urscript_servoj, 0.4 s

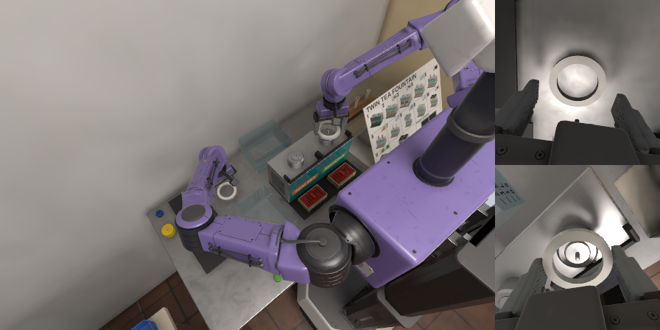R joints 119 44 55 122 -55 -81 122, 409 -145 228, -1 0 -100, -50 -87 0, 83. L joints 80 41 72 77 -71 -76 59, 557 256 54, 0 0 -100, 0 -100 0, 94. Torso joints 784. Base. Camera 5 389 1004, 50 -23 -83, -58 -80 -13
servoj([2.0817, 0.7605, 0.9662, 2.1290, -0.9607, -1.4100, 2.1378]) # right
rq_move(30) # right
servoj([1.3914, 0.7212, 1.2587, 1.3453, -1.2391, -1.3216, 1.0289]) # left
rq_move(0) # left
set_torso([0.784])
set_base([0.000, 0.000, 0.0000])

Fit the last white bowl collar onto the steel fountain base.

servoj([1.9742, 0.7309, 0.9349, 2.1035, -1.1022, -1.3303, 2.1485]) # right
rq_move(46) # right
servoj([1.3072, 0.6689, 1.2681, 1.2488, -1.2850, -1.2500, 0.9776]) # left
set_torso([0.785])
